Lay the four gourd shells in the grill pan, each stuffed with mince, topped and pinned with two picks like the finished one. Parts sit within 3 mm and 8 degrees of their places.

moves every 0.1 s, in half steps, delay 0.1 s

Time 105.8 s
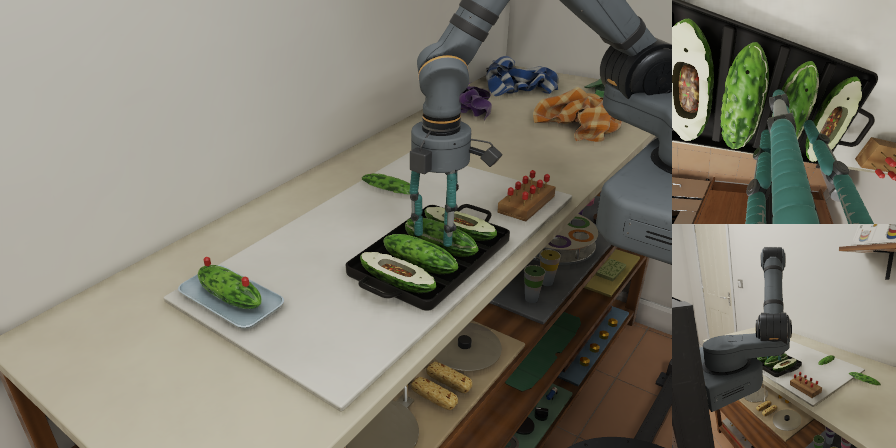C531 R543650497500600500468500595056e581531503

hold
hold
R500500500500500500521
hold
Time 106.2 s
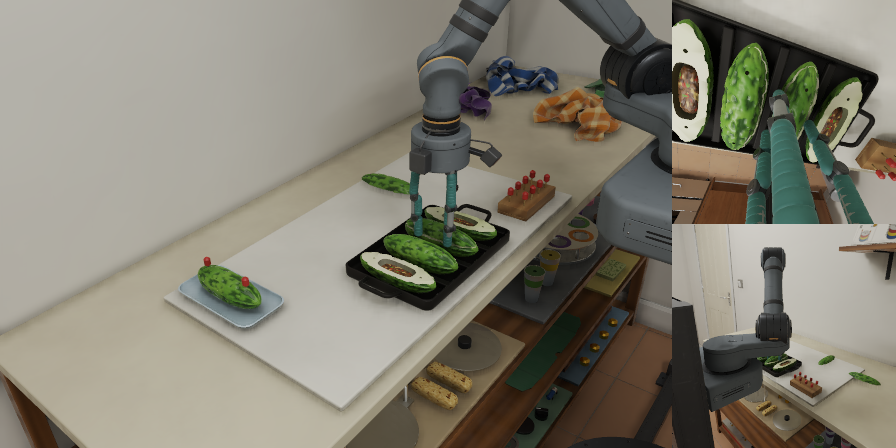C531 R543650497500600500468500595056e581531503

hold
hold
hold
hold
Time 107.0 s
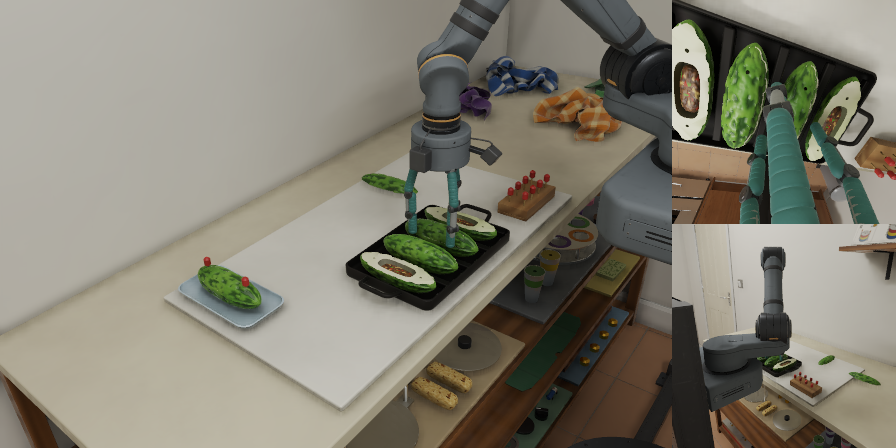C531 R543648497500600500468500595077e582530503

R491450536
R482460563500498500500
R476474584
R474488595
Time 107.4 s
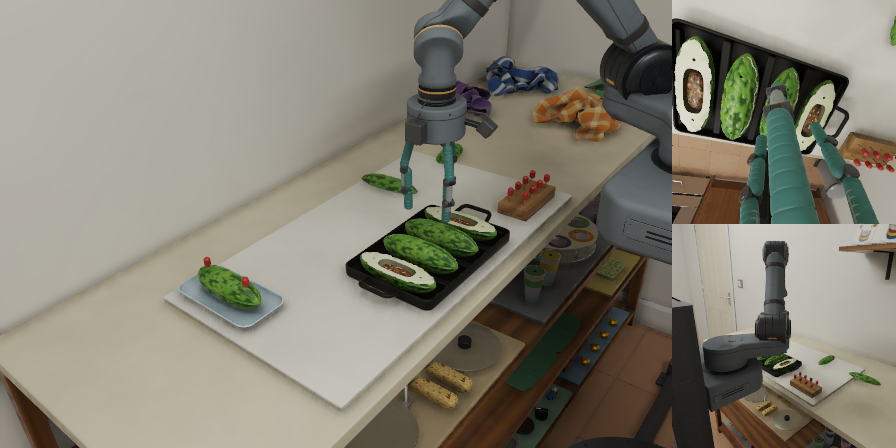C531 R541638504499600500467500594077e586526508

R472496597502498498500
R472500595
R472500595
R472500597
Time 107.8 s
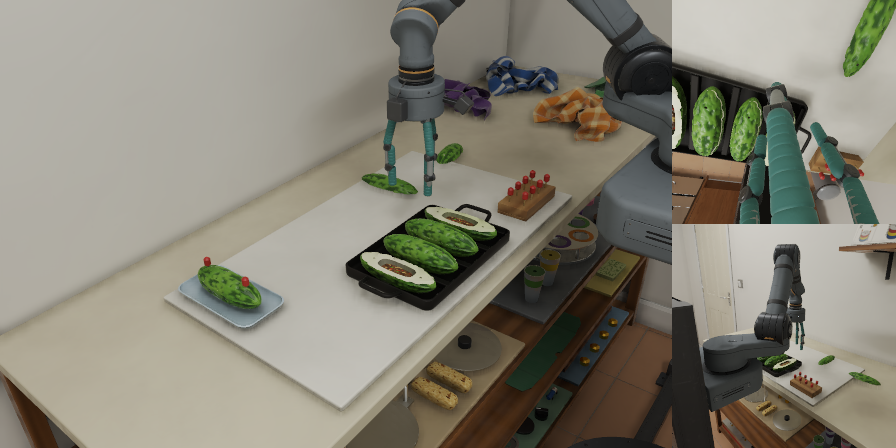C531 R535636525501600499466501594077e583529518

R474500597
R473504593502498502500
R471508593
R473520593
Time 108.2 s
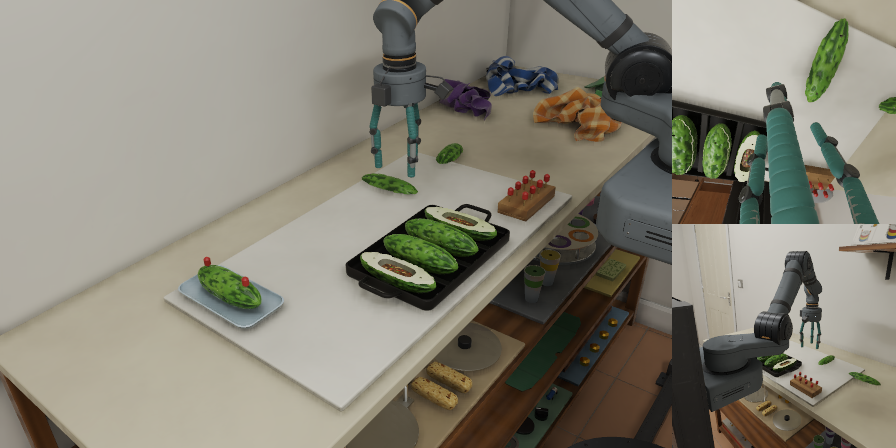C531 R529636545500600500465501594077e578535528

R476532584
R480546565500498500500
R486552542
R492546520502498502500
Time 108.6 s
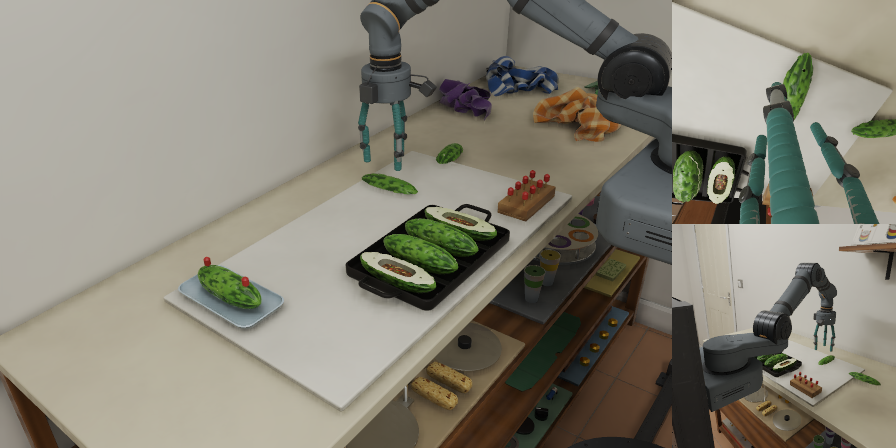C531 R524643563501600499464501593077e571546538

R497532507
R500514500
hold
hold
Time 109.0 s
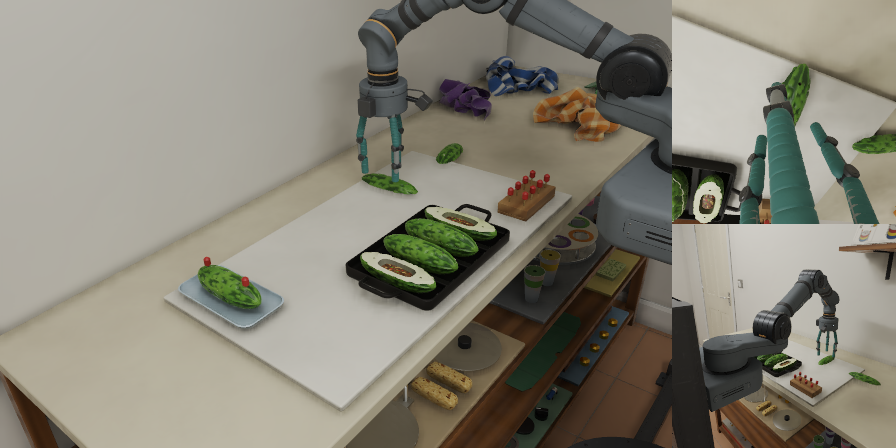C531 R523650566500600500464500593077e569551540

hold
R500508498
R500516498
R502522498500502500500
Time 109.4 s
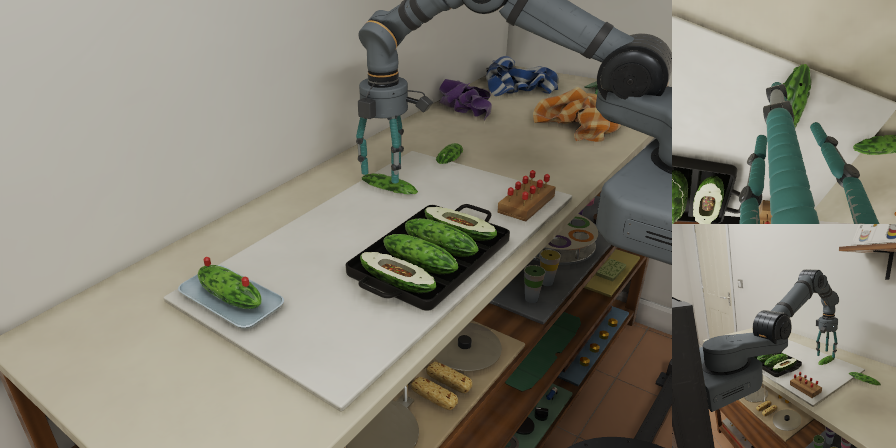C531 R523651565500600500464500593077e569551540

R502524500
R500526500
R500526500
R498520500
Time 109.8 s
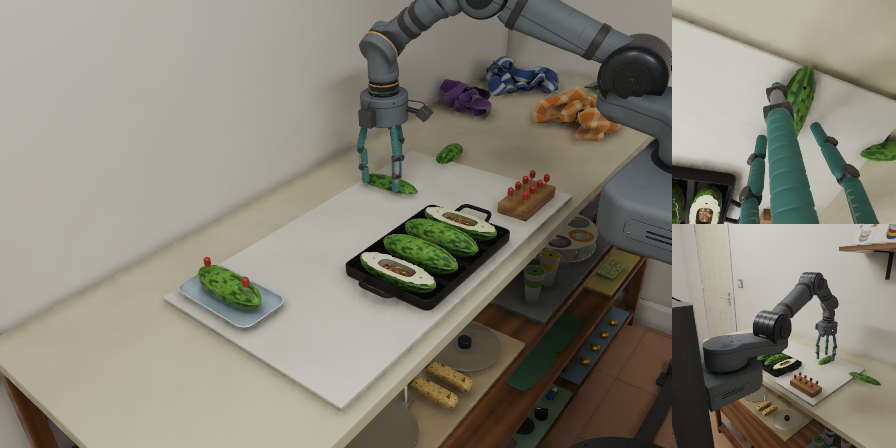C531 R523656565500600500465500594077e568553541

R500512500
hold
hold
hold
R500500500500500500479
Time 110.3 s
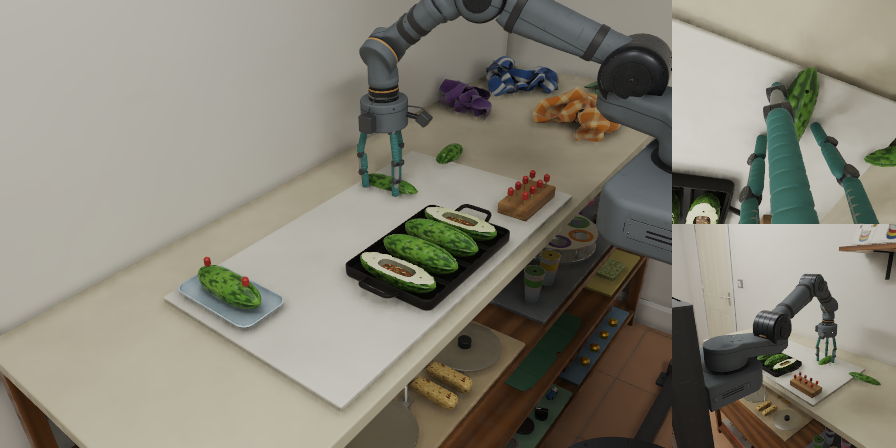C531 R523658565500600500465500594077e568555541

hold
hold
hold
hold
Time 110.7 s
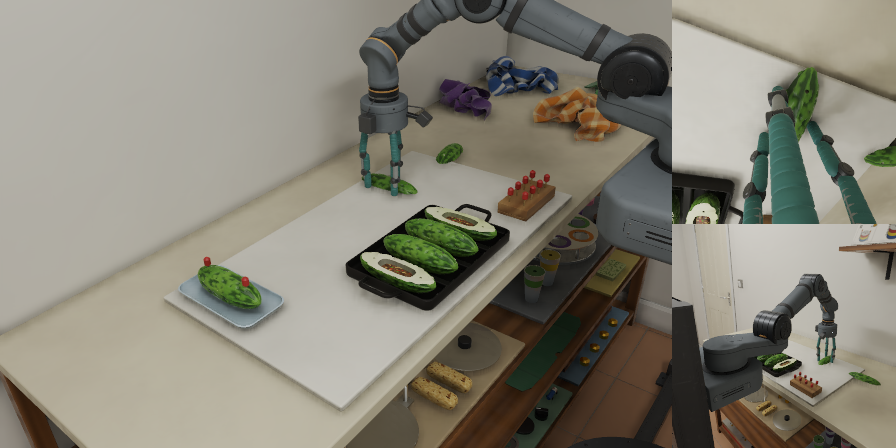C531 R523658565500600500465500594065e568555541

hold
hold
R500500500500500500493
hold
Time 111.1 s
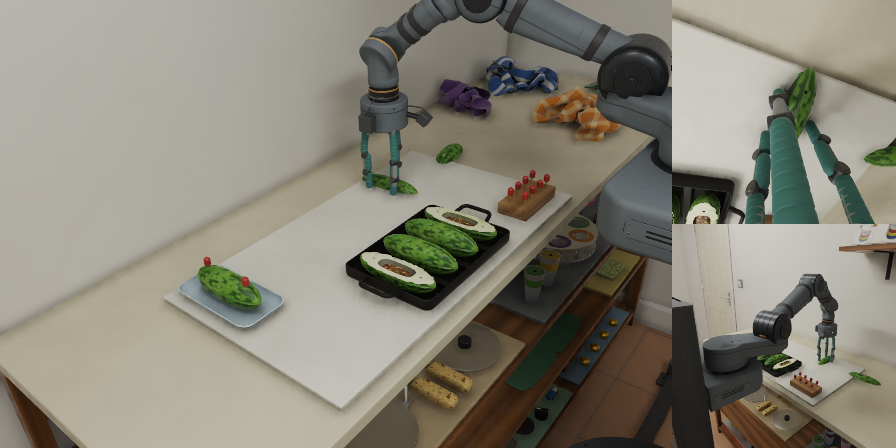C531 R523658565500600500465500594059e568555541

hold
hold
R500500500500500500509
R500498500500500500490
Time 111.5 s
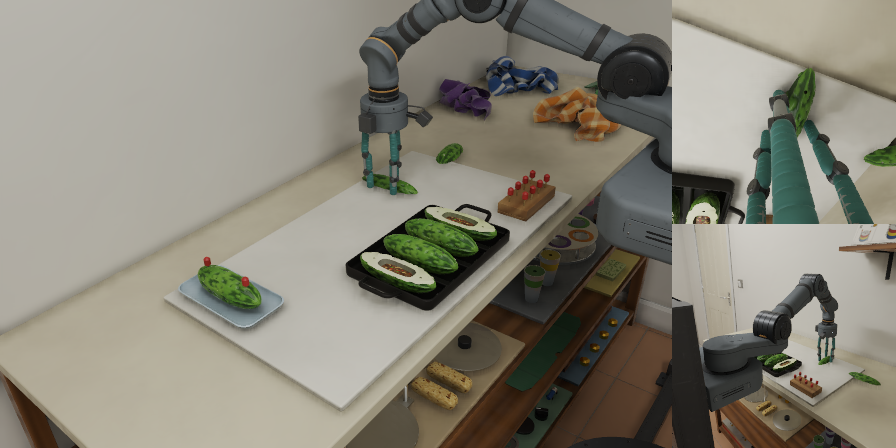C531 R523658565500600500465500594056e568555541

R500496500500500500510
R500496500500500500490
R500498502500500500490
R500500502500500500497
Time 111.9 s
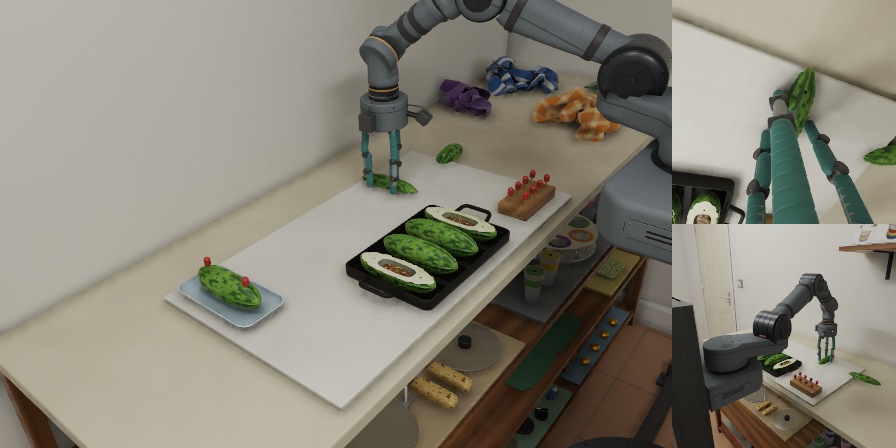C531 R523658565500600500465500594057e568555541

R500500500
R500500498500500500490
R500500500500500500490
hold
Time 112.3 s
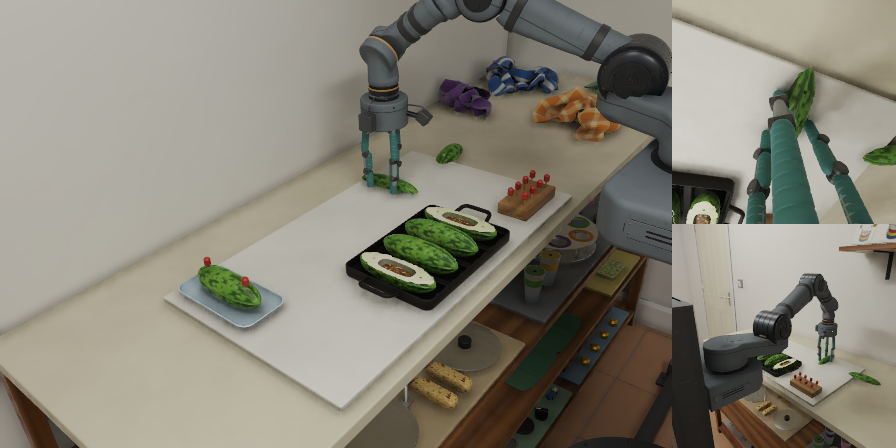C531 R523658565500600500465500594056e568555541

R500500500500500500510
hold
hold
R500498500500500500495
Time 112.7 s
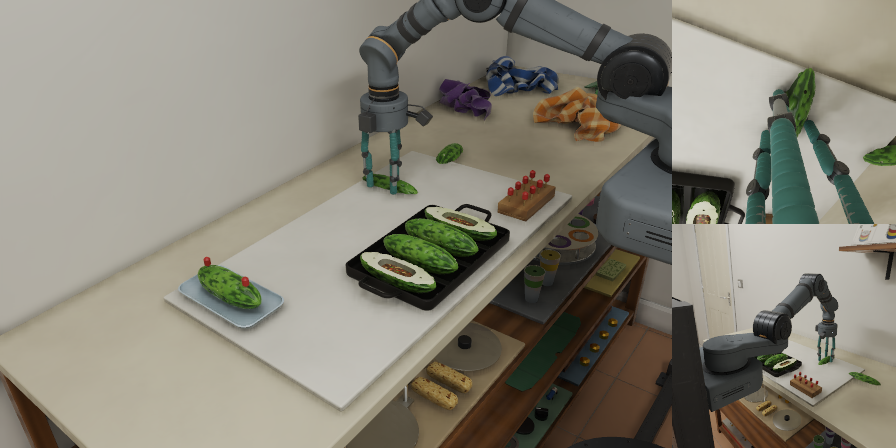C531 R523658565500600500465500594061e568555541

hold
hold
R500498500
hold
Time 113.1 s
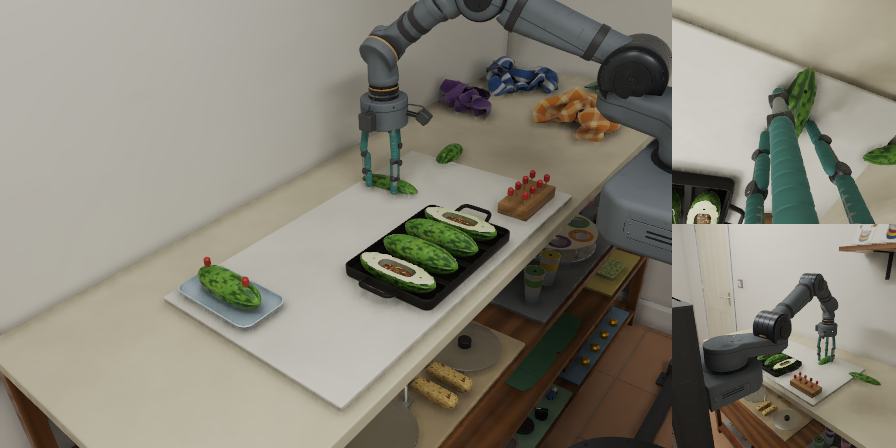C531 R523658565500600500465500593061e568555541

R500500500
R500500500
R500498500
hold
